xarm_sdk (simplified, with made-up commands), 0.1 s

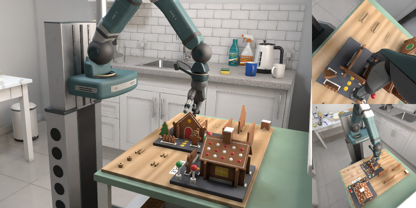R 485 -20 119, -7 -60 -80, 7 79 -60, 46, tips 13 -1 125, 18 79 115, 6 40 80. Base. Camera 885 -1111 489, -43 86 -28, 89 45 2
arm.set_servo_cartesian([485.1, -20.4, 118.6, -142.9, -0.8, 174.4])
arm.set_gripper_position(406)
arm.move_thumb(12.7, -1.3, 125.0)
arm.move_index(18.2, 79.3, 115.4)
arm.move_middle(6.1, 39.8, 80.5)
base.move(0.0, 0.0, 0.0)

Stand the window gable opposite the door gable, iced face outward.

arm.set_servo_cartesian([485.1, -20.3, 144.2, -142.9, -0.9, 174.4])
arm.set_gripper_position(381)
arm.move_thumb(15.3, 4.5, 123.0)
arm.move_index(15.7, 82.4, 114.5)
arm.move_middle(6.3, 41.6, 76.7)
